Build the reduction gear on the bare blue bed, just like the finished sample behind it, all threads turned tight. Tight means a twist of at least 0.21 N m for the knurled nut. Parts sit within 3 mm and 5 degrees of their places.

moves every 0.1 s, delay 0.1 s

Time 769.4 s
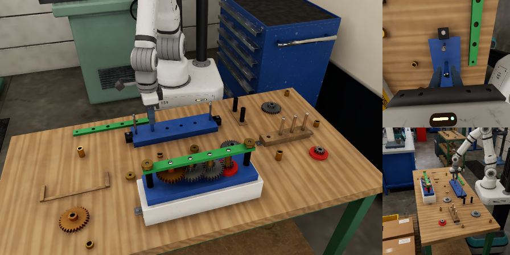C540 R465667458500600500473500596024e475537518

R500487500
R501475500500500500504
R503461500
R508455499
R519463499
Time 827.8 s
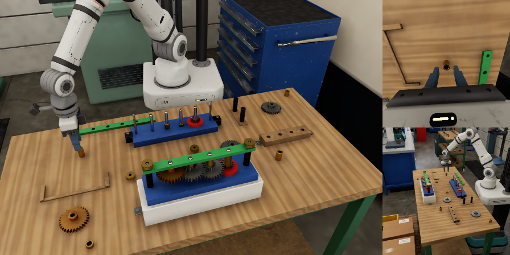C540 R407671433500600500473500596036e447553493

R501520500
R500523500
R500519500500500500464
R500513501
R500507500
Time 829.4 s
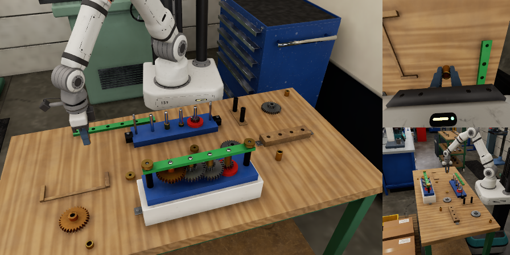C540 R414670436500600500473500596019e451550496

R544477519
R545477520
R545477520
R544477520
R544477519
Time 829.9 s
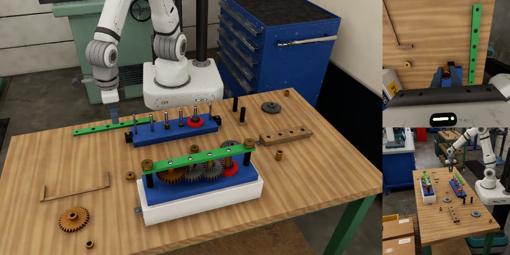C540 R440655447499600500473500596019e467539513

R545478519
R543485519
R539494517
R528508512
R516518506
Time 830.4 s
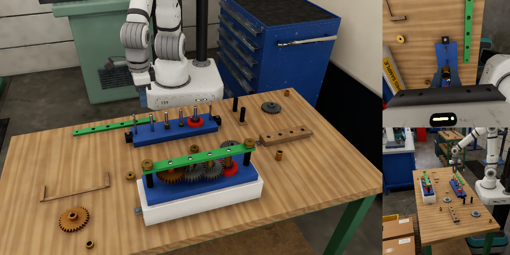C540 R462648457500600499473500596019e477534531

R507519502
R503514501
R501508501
R500505500
hold
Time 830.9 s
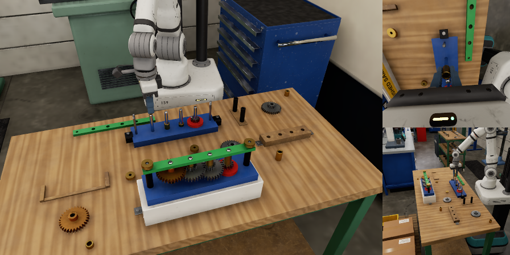C540 R465656458500600500473500596019e477535527

hold
hold
R500503500
R500506500
R500507500
R500508500
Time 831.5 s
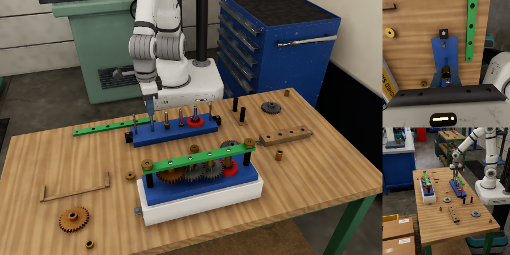C540 R465658458500600500473500596019e477535526

R500515500
R500522499
R500525499
R500525500
R500523501
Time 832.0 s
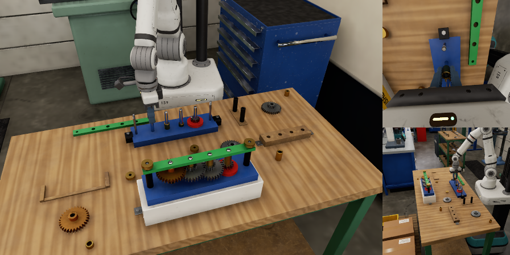C540 R465666458500600500473500596019e475537518

R500519500
R500512500
R500506500
R500502500
hold
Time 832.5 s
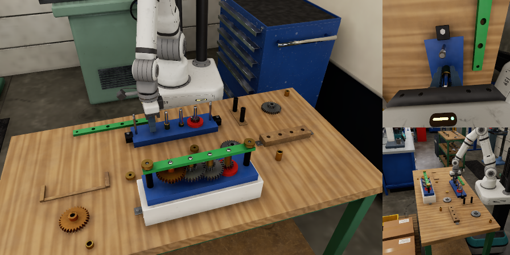C540 R465676458500600500473500596019e474539510

hold
R500500500500500500514
hold
hold
hold
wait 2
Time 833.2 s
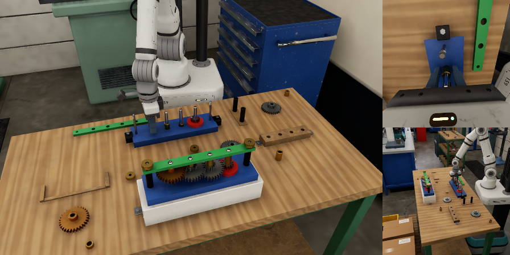C540 R465676458500600500473500596033e474540509

R500494500
R500483500
R501468501500500500519
R503455502
R512455504
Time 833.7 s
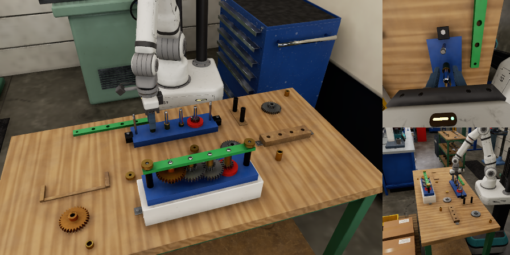C540 R465669458500600500473500596033e475537516

R525466508
R538480513
R547492516
R552498518
R553500518
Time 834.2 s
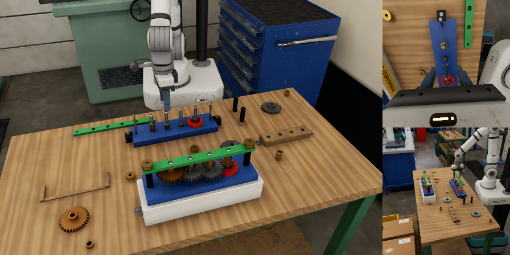C540 R481653463500600500473500596052e480534535

R553500519
R554500519
R554500519
R554500518
R554500518
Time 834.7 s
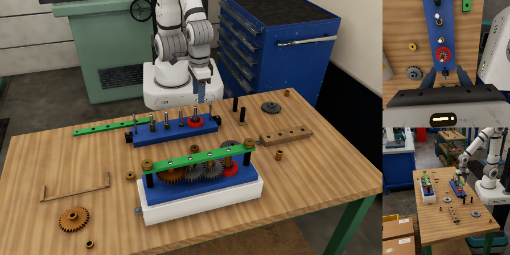C540 R510652473499600500473500596052e482534539

R554500519
R554500519
R554500518
R554500518
R554500518
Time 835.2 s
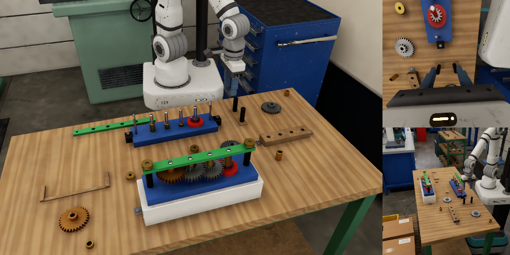C540 R539652483500600500473500596052e488534535

R554500519
R555501519
R553502518
R551503517
R543513514
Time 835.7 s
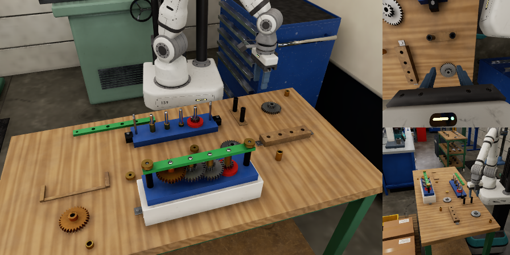C540 R567652493500600500473500596052e503537530

R530531510
R516542505
R506540501
R501531500
R500521500500500500500
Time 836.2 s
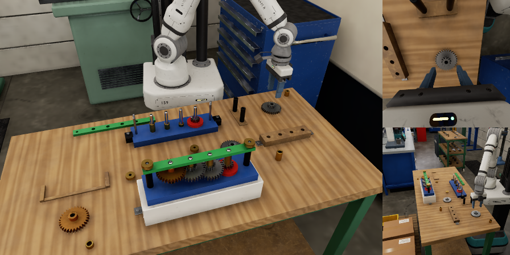C540 R581667498500600500473500596052e520544525

R500513500
R500507500
R500504500
hold
R500500500
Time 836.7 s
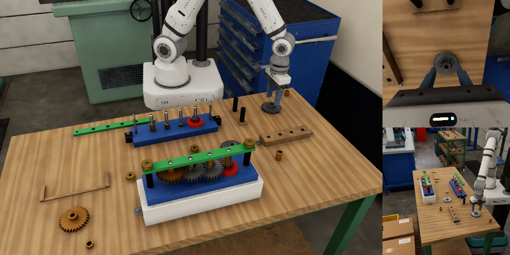C540 R581674498500600500473500596052e524546523

hold
hold
R500507500
R500513500
R499514500
R499510500500500500460
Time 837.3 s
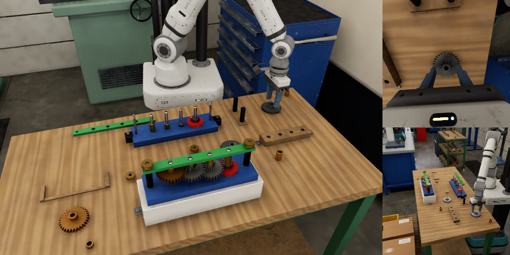C540 R581677498500600500473500596052e526547522

R499506500500500500460
R500504500500500500460
R500502500500500500460
R500501500500500500462
hold
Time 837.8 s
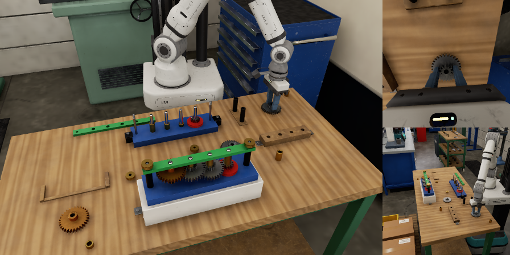C540 R581681498500600500473500596035e528549521

hold
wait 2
R499490500
R497478499
R489466496
R480459493
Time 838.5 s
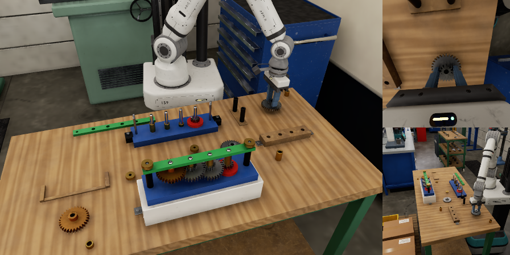C540 R580675498500600500473500596034e525547523

R470461489
R462468486
R456478484
R454483483
R453486483
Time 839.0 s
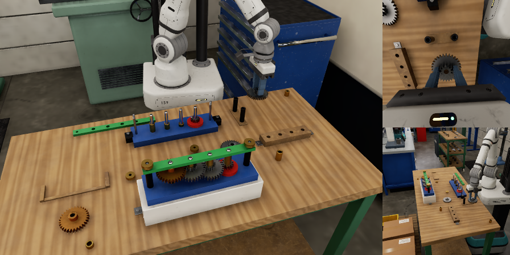C540 R561658491500600500473500596034e504538528

R452487483
R451487482
R452487482
R452488482
R452488482
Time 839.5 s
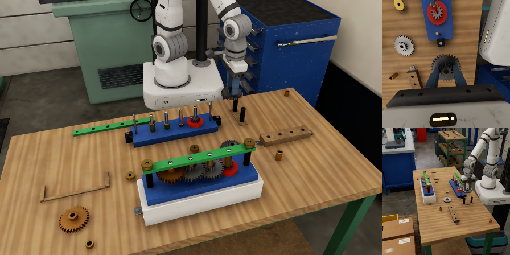C540 R535652481500600500473500596034e488534535

R452487482
R452487483
R451488483
R451491482
R453498482
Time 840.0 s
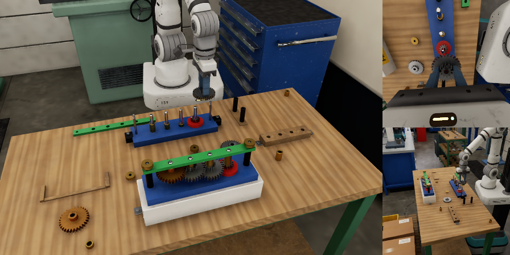C540 R509645472500600500473500596034e480533543

R456505483
R467513488
R480518492
R491516496
R497512498
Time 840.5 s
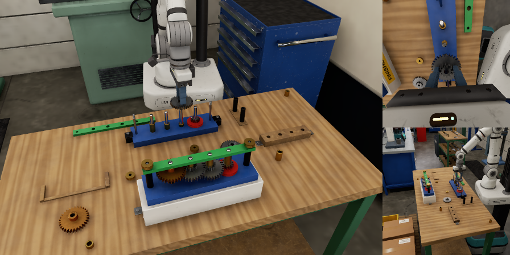C540 R491651466500600500473500596034e481534538

R499507500
R499504500
hold
hold
hold
R500502500500495500500
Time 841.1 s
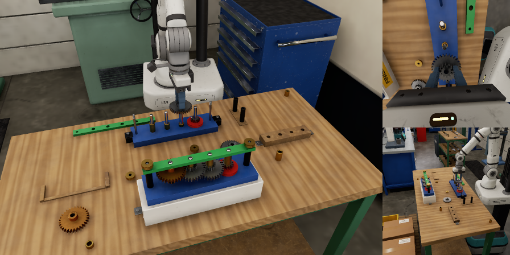C540 R491655465500600500473500596034e481534534

R500506500500490500500
R500508500500492500500
R500510500
R500517501
R500524500
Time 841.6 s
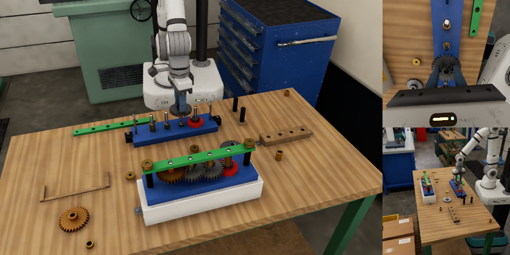C540 R491658465500600500464500593034e482534531

R500526500
R500522500
R500515501
R500507501
R500502500
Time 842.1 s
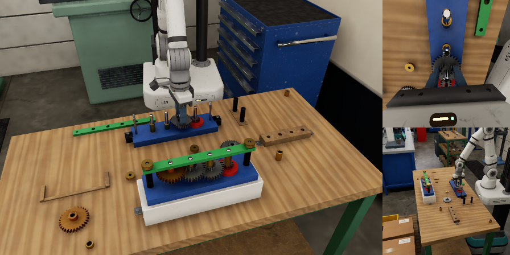C540 R491671465500600500464500593034e483536520

hold
hold
R500499500
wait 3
R500500500500500500513
hold
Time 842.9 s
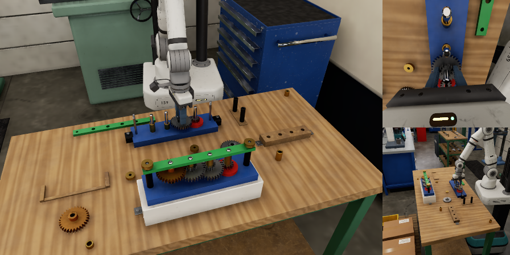C540 R491672465500600500464500593034e483537519

hold
hold
hold
hold
R500496500
R500487500
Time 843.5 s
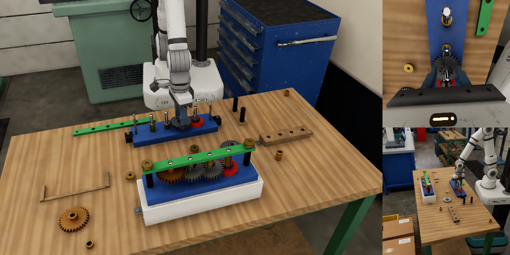C540 R491671465500600500464500593047e483537519

R500476500500500500504
R501463500
R505459498
R512467493
R520483487500501500500
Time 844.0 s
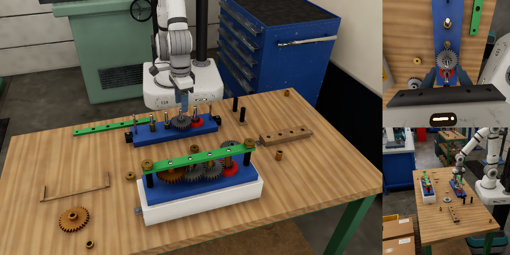C540 R492655465500600499464500593051e482534532

R529502482500502500500
R536515479501503500500
R540520476500503499500
R540520475500503499500
R540520476500503499500
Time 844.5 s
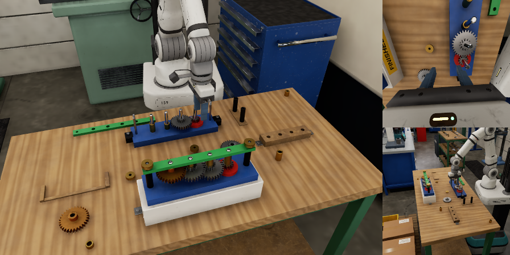C540 R510659454500600500468500595051e487536521

R540520476500503499500
R540520476499503500500
R536518479499502500500
R528515484500501499500
R518513489500501499500
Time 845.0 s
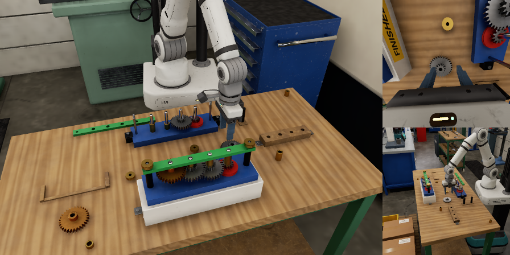C540 R531669442499600500472500596051e500544502

R510510493
R506508497
R502505499
R500504500
hold
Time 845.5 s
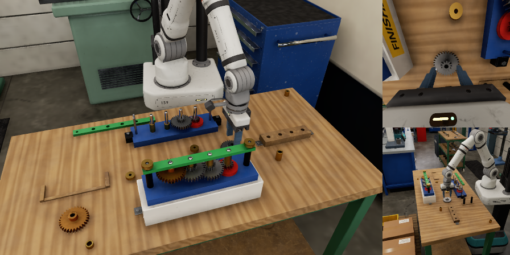C540 R535674439500600500473500596051e504548497

hold
hold
R500506500
R500513500
R500514500
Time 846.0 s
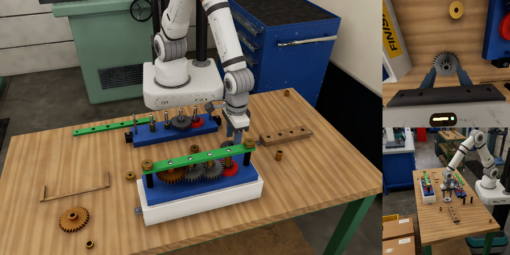C540 R535676439500600500473500596051e505549496

R500510501500500500460
R500506501500500500460
R500504500500500500460
R500502500500500500460
R499500500500500500464
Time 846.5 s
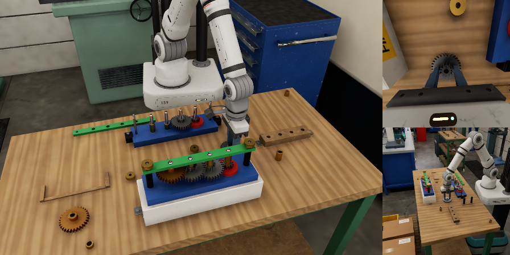C540 R535681439500600500473500596034e506551493

hold
R500500500
R500500500
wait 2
R498489501
R494477502
R484465506
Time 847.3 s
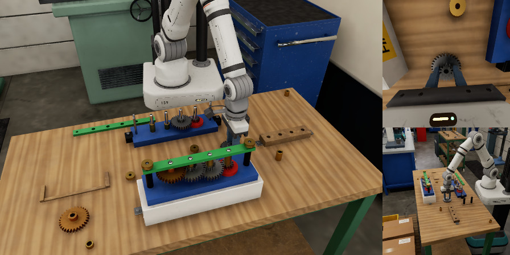C540 R535679439500600500473500596034e506551494

R474459511
R464462515
R457469518
R453476519
R452479519
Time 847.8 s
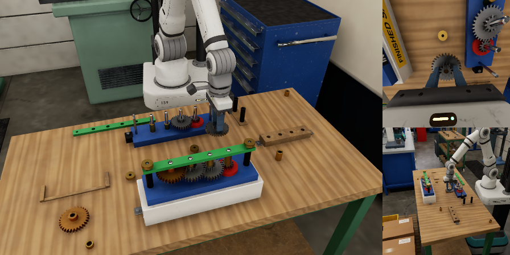C540 R519661445500600500473500596034e493540510

R451480520
R451480520
R451483520
R452487519
R459496516
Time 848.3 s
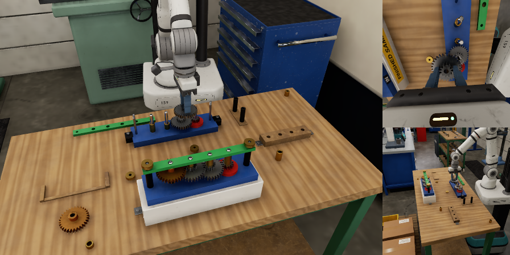C540 R493651456501600500473500596034e482535529

R469505513
R481510507
R491510503
R497507501
R499505500
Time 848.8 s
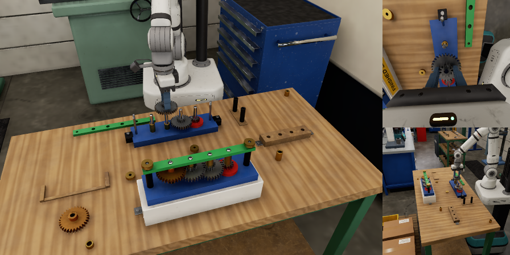C540 R479653462500600500473500596034e480534533

R500502500
hold
hold
hold
R500502500500505500500
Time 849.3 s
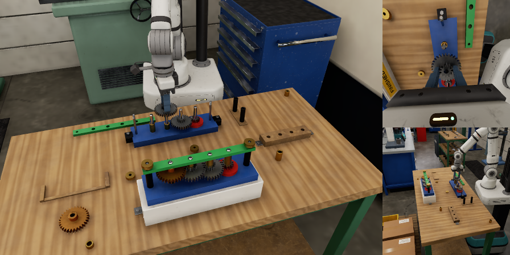C540 R478655462500600500473500596034e480534532

R500505500500510500500
R500507500500507500500
R500508500
R500514500
R500520500
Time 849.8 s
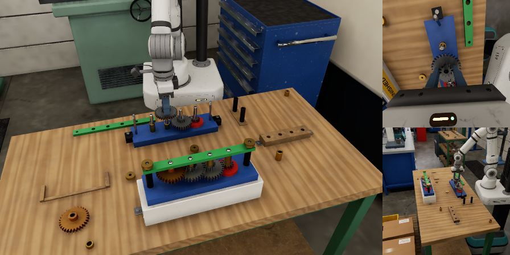C540 R478659462500600500482500598034e480535529

R500520500
R500517500
R500511501
R500506501
hold
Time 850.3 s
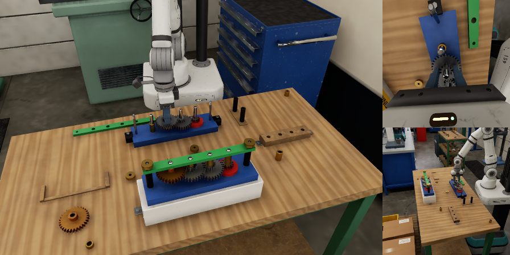C540 R478668462500600500482500598034e479536520

hold
hold
R500501500500501500513
hold
hold
hold
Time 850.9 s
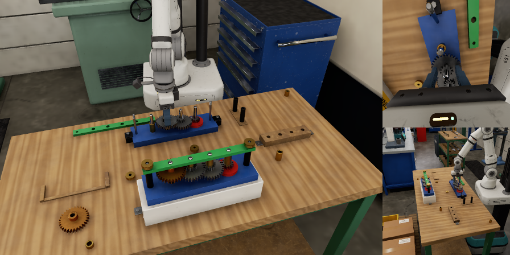C540 R478669462500600500483500599047e479536519

R500494500
R500484500
R499472499499500500493
R498463497
R492467488
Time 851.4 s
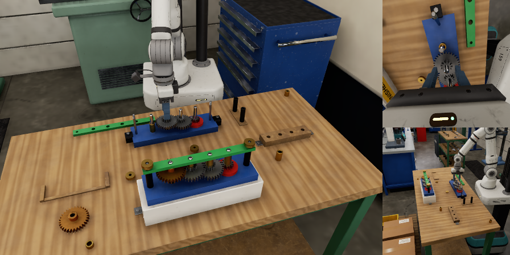C540 R478660462500600499483501599040e479535525

R484482475501499500500
R477497464
R474506458500499500500
R472509457500499500500
R471510456500498500500
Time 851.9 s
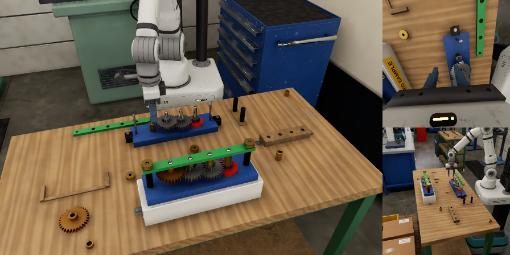C540 R468655445500600500481500598040e477536519

R471510455
R472510456499499500500
R472510457499499500500
R471510456499498501500
R472510456
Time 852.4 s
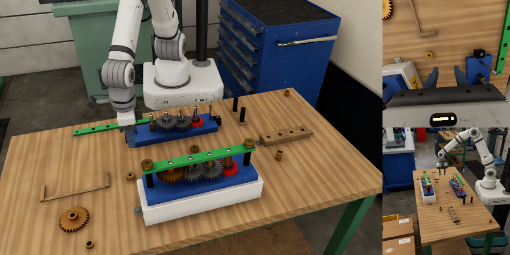C540 R452660421501600500479500598040e469546497

R472509456
R472509456500499500500
R471510456500498500500
R472510456499498500500
R472509457
